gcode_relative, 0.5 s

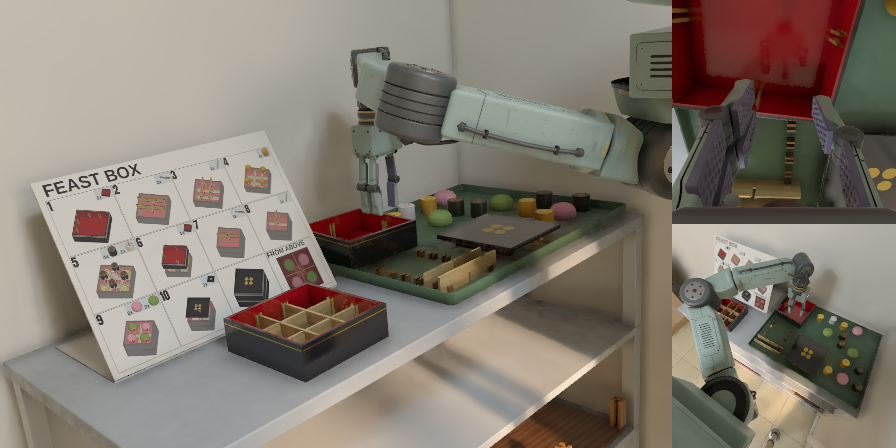R 719 56 107, -1 0 -100, 4 -100 0, 46. Base. Camera -222 1027 458, 71 -64 -28, -69 -72 -10

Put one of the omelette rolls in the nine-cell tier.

G91 G1 X64.7 Y-91.0 Z-5.1 A0.5 B0.1 C0.1 S46.0
